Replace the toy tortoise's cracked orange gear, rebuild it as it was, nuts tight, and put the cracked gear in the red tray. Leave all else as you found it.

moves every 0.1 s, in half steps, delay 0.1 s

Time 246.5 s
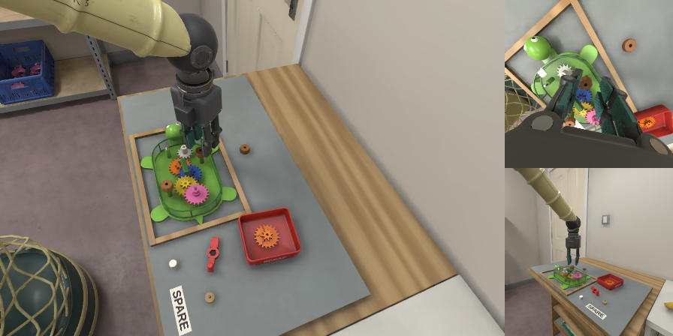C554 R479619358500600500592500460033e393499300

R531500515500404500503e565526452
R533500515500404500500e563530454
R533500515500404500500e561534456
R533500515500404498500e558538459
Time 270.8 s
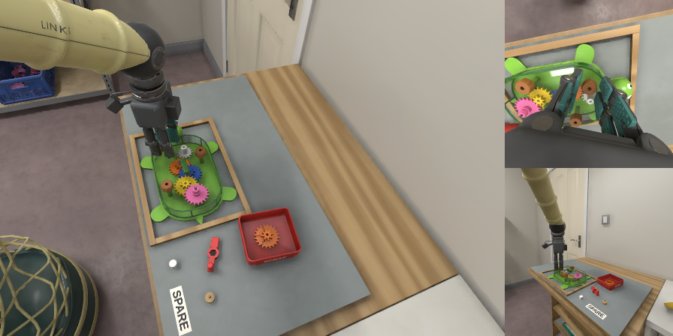C554 R457625360500600500498500600032e412503268

R498500500500396500500
R500500500500394498500e551548455
R500500500500394498500
R500500500498394500500e544550464
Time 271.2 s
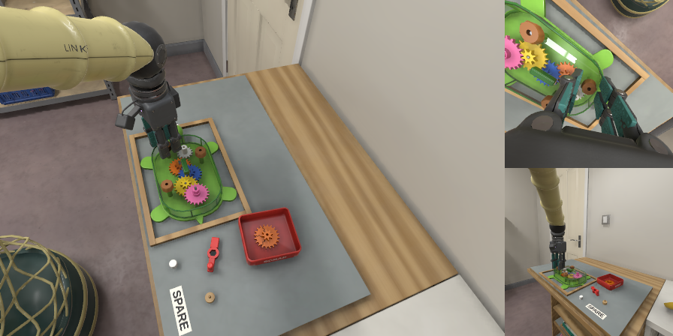C554 R457625360500600500427500568032e423512257

R498500500498394500500
R498500500500394500500e539548470
R498500500500394500500
R500500500500394500500e532546477
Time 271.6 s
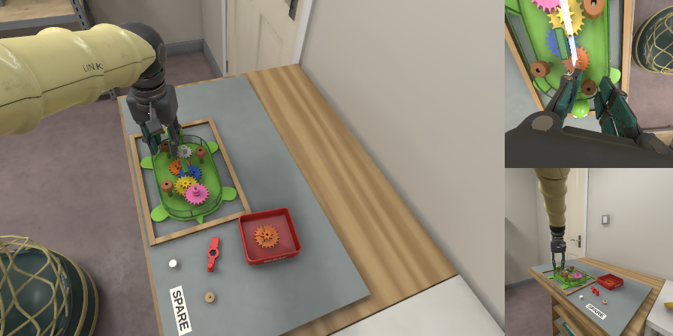C554 R456625360500600500400500494032e432523250

R500500502500394500500
R500500500500394500500e528544481
R500500500500394498500
R500502500500394498500e523542486
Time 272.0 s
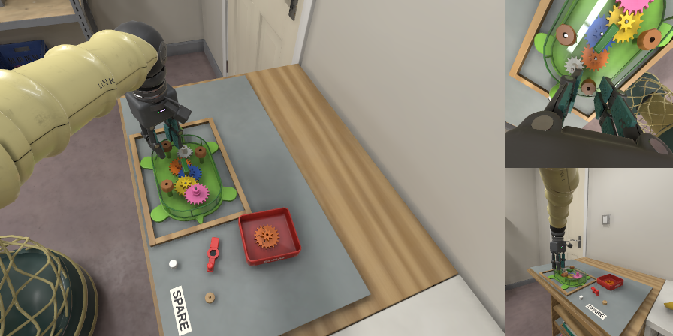C554 R457625360500600500428500431032e438532246

R498500500498394500500
R498500500498394500500e521540490
R500500502500392500500
R500502500500392500500e517536490
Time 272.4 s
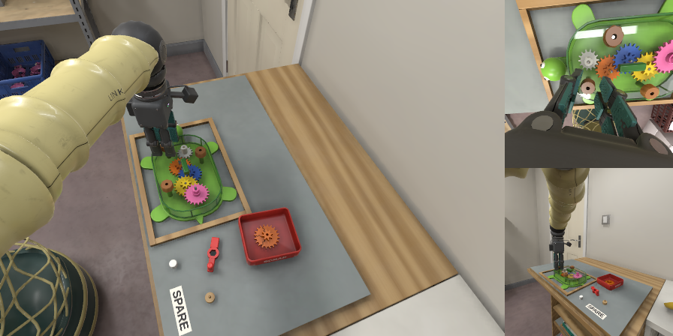C554 R456625360500600500510500401032e443541243

R500500500500394500500
R498500502500394500500e515534491
R498500502500422500500
R500500500500466500500
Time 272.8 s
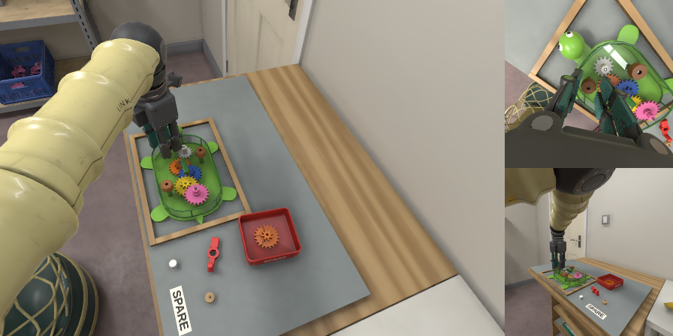C554 R456625360500600500579500439032e446548241

hold
hold
R500500500500500500468
hold
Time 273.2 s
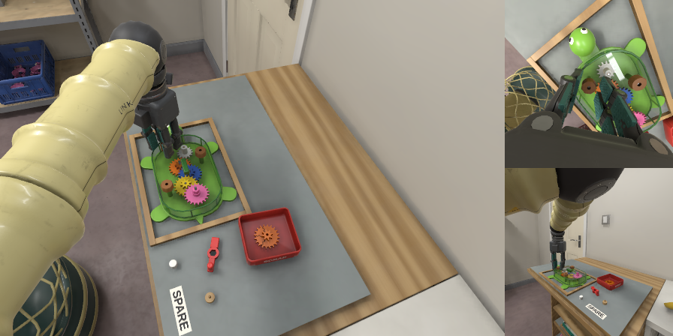C554 R457625360500600500588500452032e447549241

hold
hold
hold
R500500500500528500500
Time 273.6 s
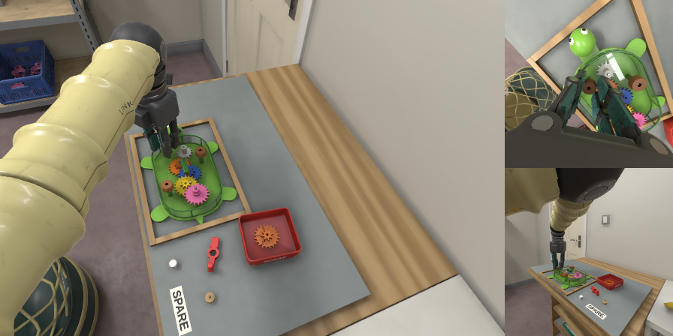C554 R457625360500600500588500452022e447549241

R500500500500572500500e492480503
R500500500500600500500
R498500500500606500500e485470507
R498500500500606500500
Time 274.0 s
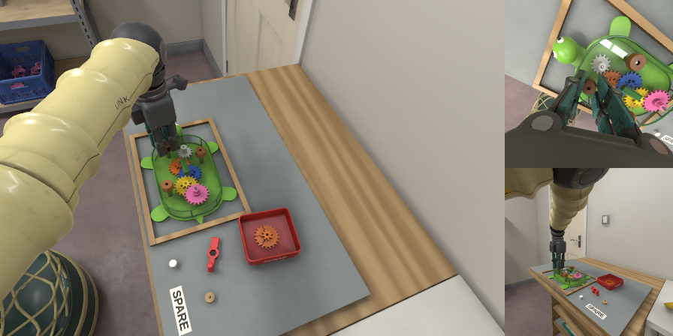C554 R457625360500600500549500413022e445545242

R500500500500606500500e483466508
R500500500500608502500
R500500500500608502500e481462510
R500500500500606500500
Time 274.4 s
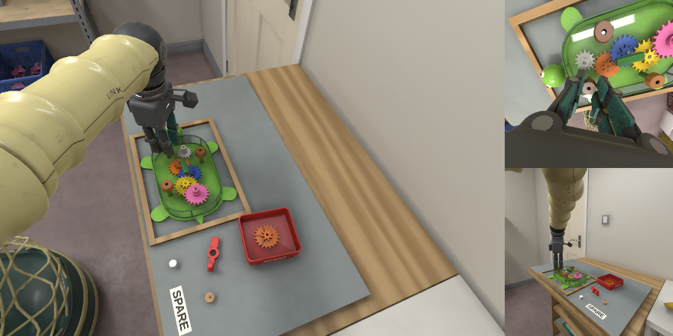C554 R457625360500600500471500404022e441538244

R500500500500606500500e477460514
R500500500500606500500
R500500500500606500500e472458517
R498500500500606500500
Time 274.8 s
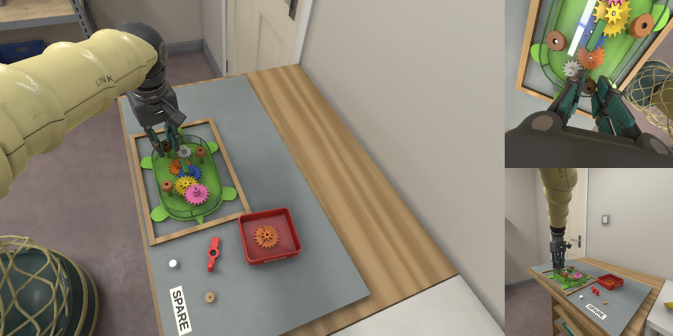C554 R457625360500600500411500455022e436529247

R498500500500606500500e468454523
R500500500500608500500
R500500500500608500500e461454530
R500500500500606500500
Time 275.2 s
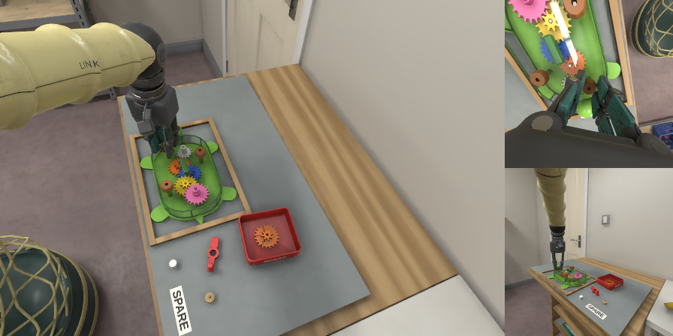C554 R456625360500600501406500534022e429519252

R500500500500606502500e456454538
R500500500500606502500
R498500500500606500500e451456546
R498500500500606500500
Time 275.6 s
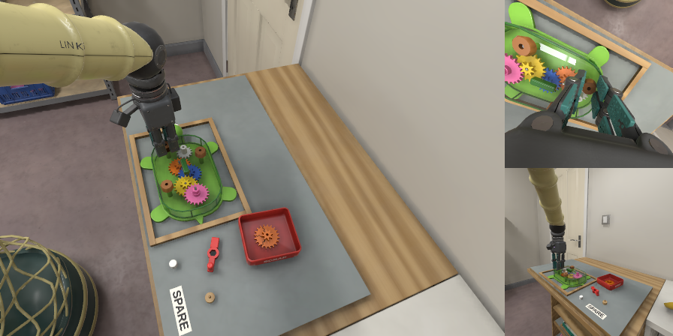C554 R457625360500600501450499587022e420509260

R500500500500606502500
R500500500500606502500e444462559
R500500500498606500500e444466559
R500500500498606500500
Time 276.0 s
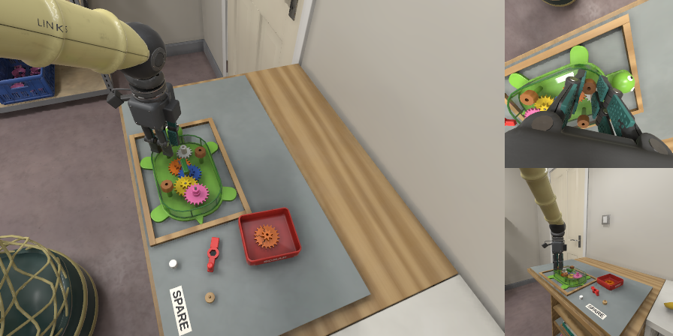C554 R456625360500600501538500593022e408500272

R500500500500606500500
R500500500498606500500e437478570
R500500500498606500500
R500500500500606500500
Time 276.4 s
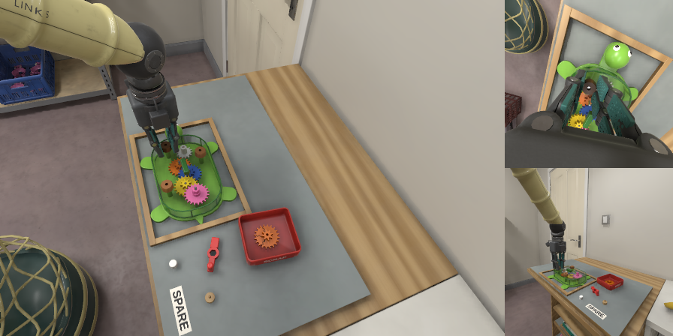C554 R457625360500600500593500536022e395495285

R498500500500606500500e439494572
R500500500498578500500
R500500500498536500500
hold
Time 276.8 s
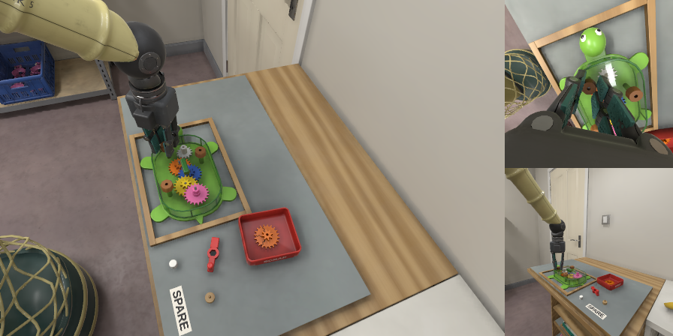C554 R457625360500600500596500473021e383493299

hold
R498500500500544500500
R498500500500582500500e455504554
R498500500500562500500
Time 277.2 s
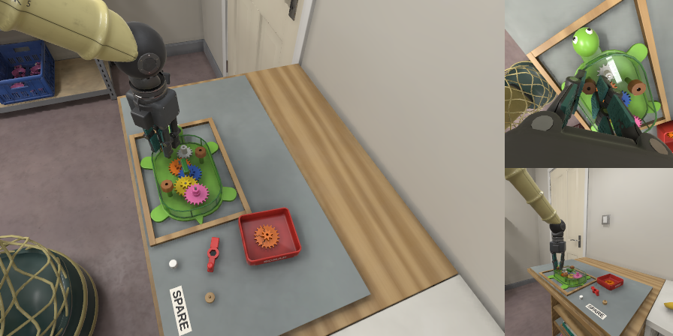C554 R457625360500600500592500460022e380493303

R498500500500524500500
R500500498
hold
hold
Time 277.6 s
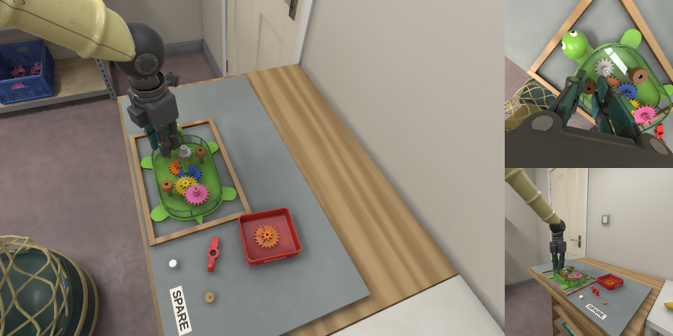C554 R457625360500600500577500436021e376494308

R498500500500502500511
hold
hold
hold
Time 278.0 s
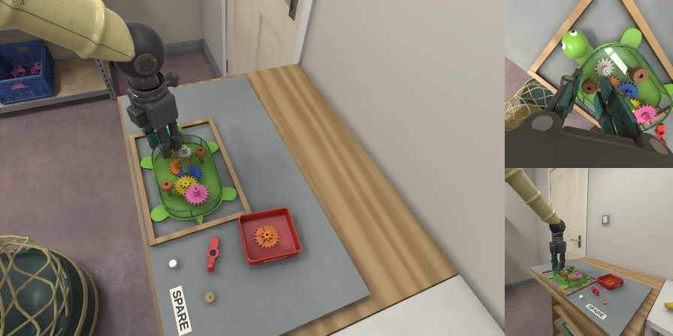C554 R456625360500600500577500436032e376494308

R500496500
R500484500
R503472492500496500500
R517468466500488500500
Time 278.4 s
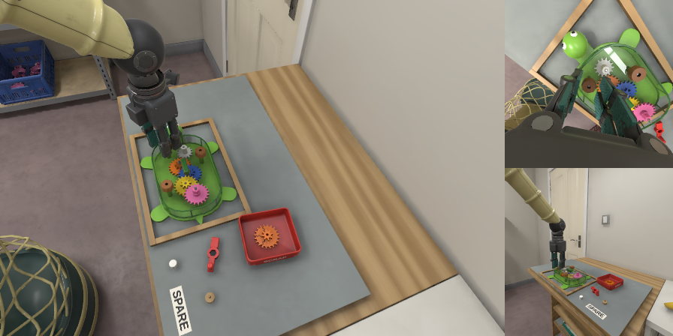C554 R457623360500600500577500436032e375493308

R536472435500478500503
R551484408500472500503e542486422
R556496395500470500500e551492412
R559500391500470500500e553496413
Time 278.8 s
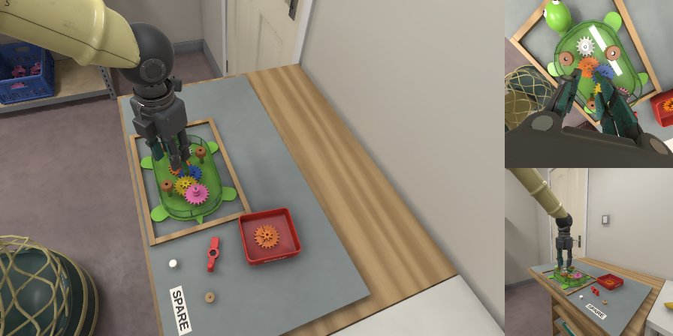C554 R465618344500600501587500450035e380490296

R559498391498470500500e549500412
R559498391498470500500e547504412
R561502391498470500503e545508412
R561510393498470498500e546512414
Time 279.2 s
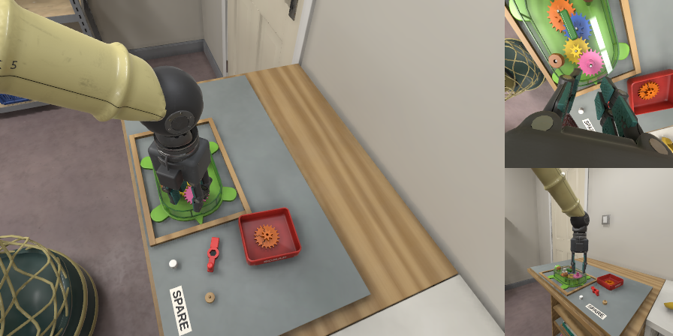C554 R478618320500600501596501472038e391490276

R554522401498470498500
R535544431500476500500
R519554466500482500500
R507536489
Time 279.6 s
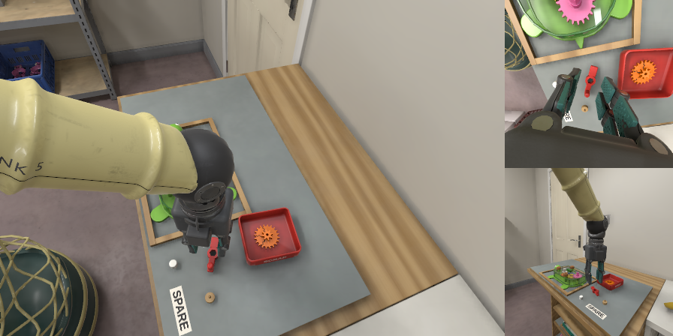C554 R488625302499600501600501491038e401494259

R500510498
hold
hold
hold
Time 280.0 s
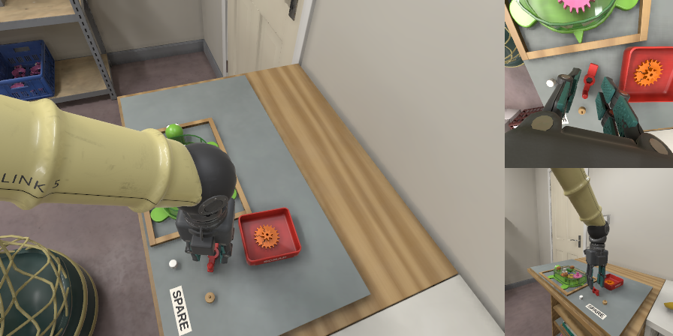C554 R488628301500600501600500494038e404495259

hold
R498500502
R500512502
R502526502
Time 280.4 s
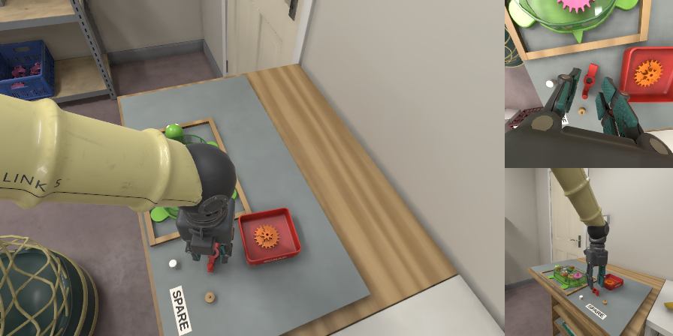C554 R488628301500600500600500493038e403495259

R502530500
R500524500e512510503
R498516500e510508501
R498512502e506506501
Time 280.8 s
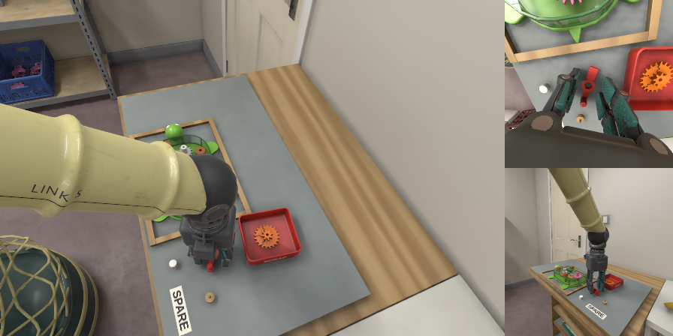C554 R489634301500600500600500493038e406498260

Re504502500
R500500500
hold
R500500500500500500462
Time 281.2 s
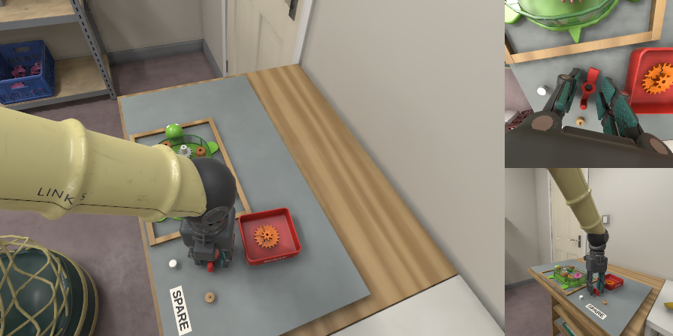C554 R489635301500600500600500493038e407498260

hold
hold
hold
hold
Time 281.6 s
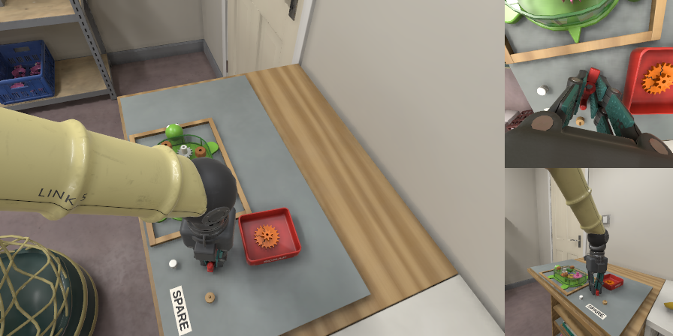C554 R489636301500600500600500493017e407498260

hold
R500484500
R500470500
R498458500
R498452504e477484492
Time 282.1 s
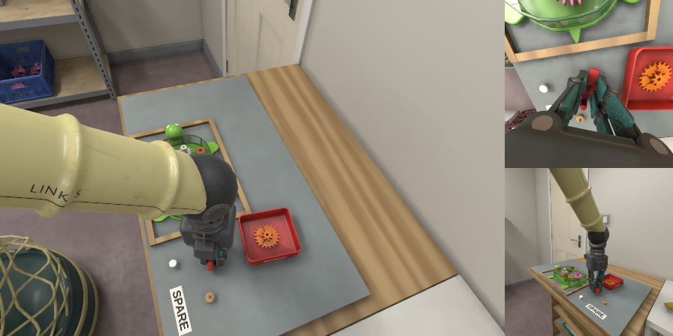C554 R489633301500600501600500493017e406497260

R492440515498502500500e470480497
R487434533498504500500
R476446560500506500500
R468466585
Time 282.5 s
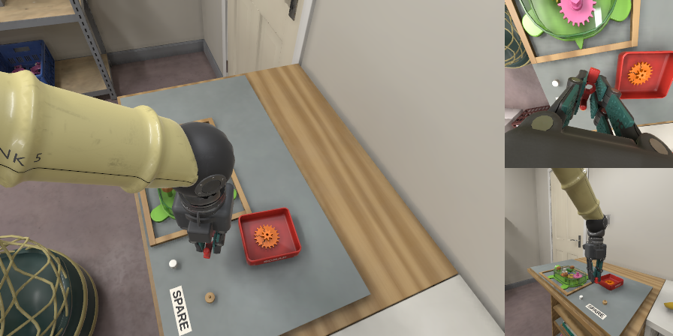C554 R487620305500600500600500492017e399493260

R464486597500504500500e478494560
R464498597500506502500e486500559
R471514576e495506550
R479526550502504500500e503508536
